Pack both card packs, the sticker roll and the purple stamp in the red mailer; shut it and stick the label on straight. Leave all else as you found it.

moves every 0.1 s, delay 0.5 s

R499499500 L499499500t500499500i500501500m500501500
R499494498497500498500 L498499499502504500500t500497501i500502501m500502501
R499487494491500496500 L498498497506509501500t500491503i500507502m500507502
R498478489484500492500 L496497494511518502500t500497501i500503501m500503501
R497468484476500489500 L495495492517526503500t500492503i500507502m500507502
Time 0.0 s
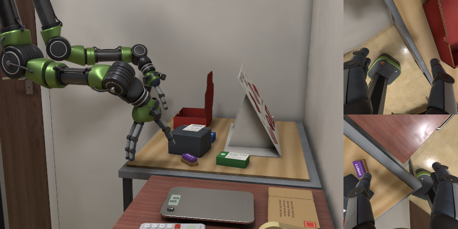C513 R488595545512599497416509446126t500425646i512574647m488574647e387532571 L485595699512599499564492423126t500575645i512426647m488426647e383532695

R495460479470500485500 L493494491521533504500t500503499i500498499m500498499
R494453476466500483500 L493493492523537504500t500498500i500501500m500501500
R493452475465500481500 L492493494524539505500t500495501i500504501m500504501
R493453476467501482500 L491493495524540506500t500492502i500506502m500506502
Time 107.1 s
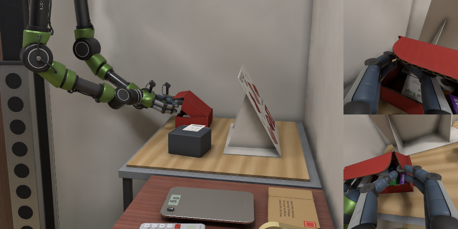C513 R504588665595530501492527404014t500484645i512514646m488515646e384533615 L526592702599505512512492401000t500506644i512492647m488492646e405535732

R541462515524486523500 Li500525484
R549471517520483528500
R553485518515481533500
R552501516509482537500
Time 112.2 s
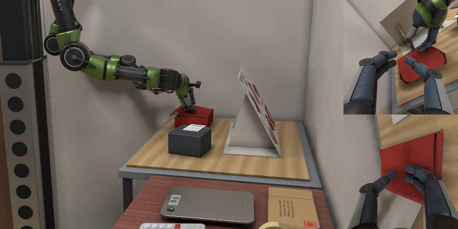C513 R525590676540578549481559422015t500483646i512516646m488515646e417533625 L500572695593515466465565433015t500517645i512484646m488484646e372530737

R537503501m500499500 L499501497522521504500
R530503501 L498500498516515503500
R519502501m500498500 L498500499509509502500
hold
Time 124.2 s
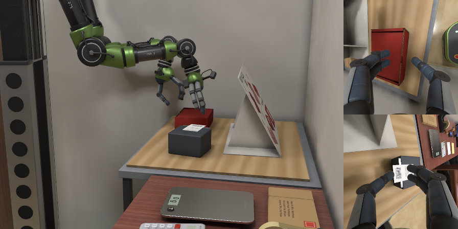C513 R530580617515571431468438429027t500477646i512522646m488522647e430530628 L505585685534586461412544520045t500532645i512469646m488470647e419533728

hold
R497499501
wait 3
R498499500
hold
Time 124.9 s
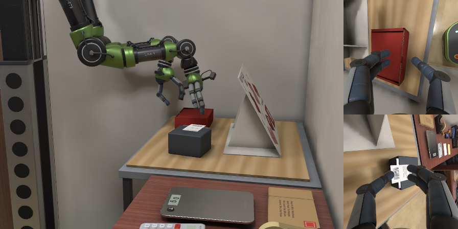C513 R529580616515570430469436430027t500477646i512522646m488522647e430530628 L506585685534586461412544520045t500532645i512469646m488470647e419533728

hold
R498508499
R497518498
R496527496
R496531496
R496531495500499500500
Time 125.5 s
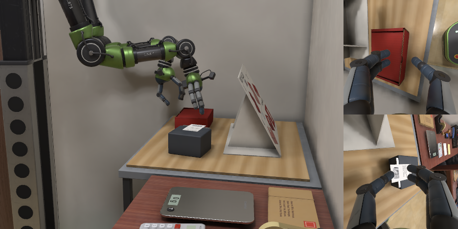C513 R529579617515570430469436430027t500477646i512522646m488522647e430530628 L506585685534586461412544520045t500532645i512469646m488470647e419533728

R495528494
R494521490
R493513487
R492506485
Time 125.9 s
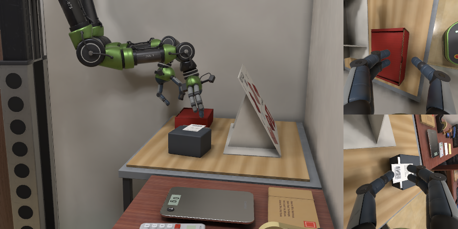C513 R528583616515570430469436430027t500477646i512522646m488522647e429530628 L506585685534586461412544520045t500532645i512469646m488470647e419533728

R492502486
R494500490
hold
hold
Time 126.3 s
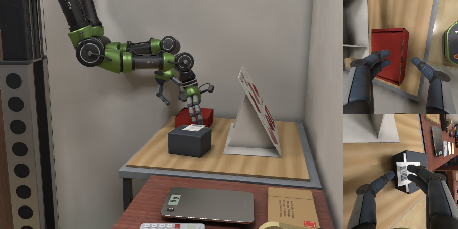C513 R527592614515570430469436430027t500477646i512522646m488522647e429530627 L506585685534586461412544520045t500532645i512469646m488470647e419533727

hold
hold
R500499500t500505500i500495500
R500498501
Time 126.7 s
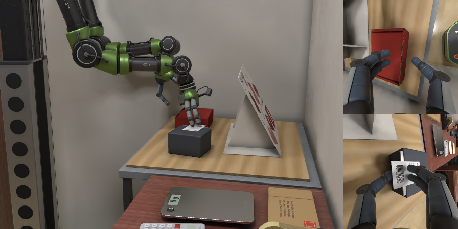C513 R525594610515570430469436430027t500477646i512522646m488522647e426531626 L506585685534586461412544520045t500532645i512469646m488470647e419533728

R500497502t500505500
R500496503t500505500i500495500
R501496504t500505500i500495500
R501496504t500505500
R501496504t500505500i500495500
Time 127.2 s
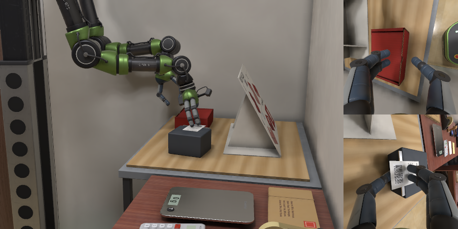C513 R525594610515570430470436430026t500478646i512521646m488522647e426531626 L506585685534586461412544520045t500532645i512469646m488470647e419533728

Rt500505500i500495500
R500497502t500505500i500495500
Rt500505500i500495500
Rt500504500i500495500
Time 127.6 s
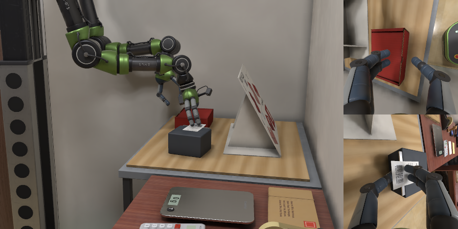C513 R525593610515570430469436430017t500485646i512515646m488522647e426531626 L506585685534586461412544520045t500532645i512469646m488470647e419533727

R499498500t500502499i500499500m500498500
R498495498t500505497i500497498m500495499
R497492495t500508496i500494497m500493498
R496488493m500494498
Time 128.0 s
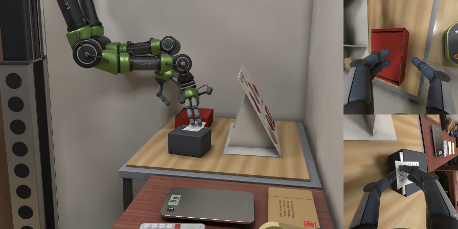C513 R526593611515570430469436430008t500490646i512509647m488522647e427531626 L506585685534586461412544520045t500532645i512469646m488470647e419533727

R495486492i500493497m500496499
R494484490i500492497
R494482489m500498500
R494478489t500501500i500496498m500499500
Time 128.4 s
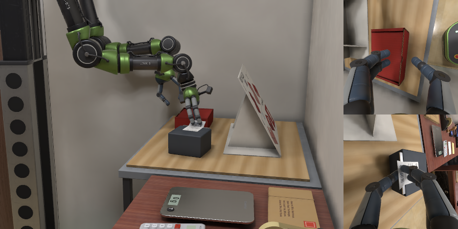C513 R526592611515570430469436430004t500493645i512508647m488520647e427531626 L506585685534586461412544520045t500532645i512469646m488470647e419533727

R495474490
R495470491
R496466492
R496465495
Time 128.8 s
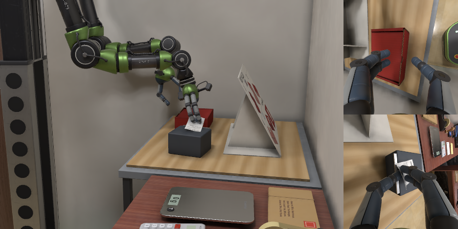C513 R525588609515570430470436430000t500497644i512506646m488515645e425531626 L506585685534586461412544520045t500532645i512469646m488470647e419533728

R497466497
R498474499
hold
Ri500496499m500497499
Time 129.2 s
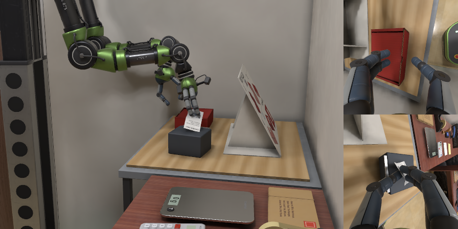C513 R524581606515570430469436429000t500496644i512506646m488516645e423532625 L506585685534586461412544520045t500532645i512469646m488470647e419533728

hold
hold
hold
R500497513502494499500 L506494498498499494500
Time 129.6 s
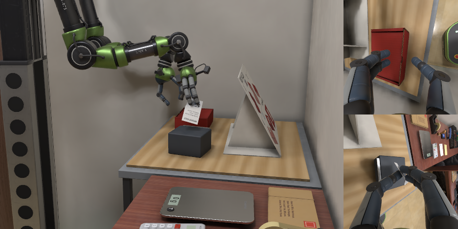C513 R523571604515570430469436429000t500496644i512506646m488516645e423532625 L506585685534586461412544520045t500532645i512469646m488470647e419533728

R501495527505487498500 L512488497496497489500
R501494547509476498500 L515485497495495485500
R499494562512468497500 L512486499495493484500
R497497573513461497500 L497493506496487486500
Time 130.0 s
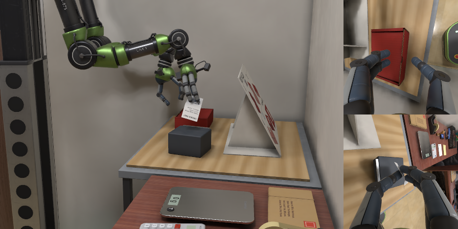C513 R523570604515570430470436430000t500496645i512506646m488515645e423532625 L506585685534586461412544520045t500532645i512469646m488470647e419533728

R493500579512457496500t500504499i500495498m500496499 L481501515497481488500
R491504581510455495500t500505498i500494497m500495498 L462510524497474490500
R490507583508454492500 L449515531496468491500
R490509583506453489500i500493497m500495498 L440518536495465492500
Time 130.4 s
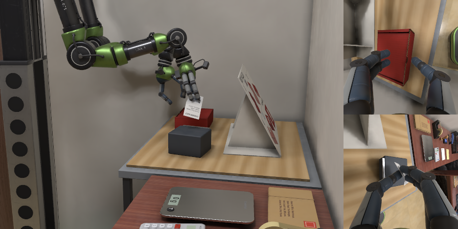C513 R524569611523572435476439424000t500496645i512506646m488515645e421532625 L509583684541582460416551517045t500532645i512469646m488470647e417533728

R490510583505454487500t500505498 L437518538493464493500
R490511581504456486500 L439517536493467494500
R490510576504459486500 L444516534492470495500
R491509563504465488500 L454513527493476497500
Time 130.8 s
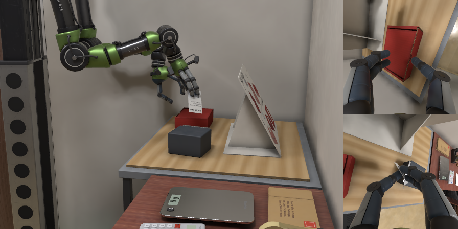C513 R523569634548577459509449414000t500496645i512506646m488514645e414534626 L506582687558574465422562502045t500532645i512469646m488470647e405535732

R492507548503473491500 L464511521494482498500
R494504530502482494500 L477506513
L487503507498494499500
R498500507 L494501502
